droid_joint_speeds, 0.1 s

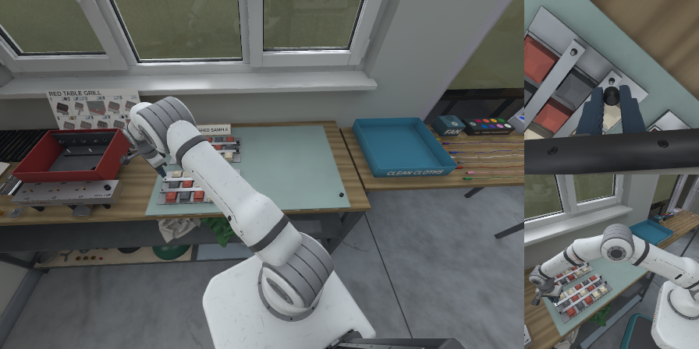R joints -21 60 68 0 52 -90, 694 245 79, 0 1 -100, 94 35 0, 16. Torso joints 549. Base. Head -27 52. Camera -9 116 793, 55 -28 -79, -46 -89 0

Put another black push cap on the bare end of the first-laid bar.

[0.00, 0.09, -0.02, 0.00, -0.07, 0.00, 0.92, 0.000, 0.000, 0.000, 0.00, 0.00, 0.00]
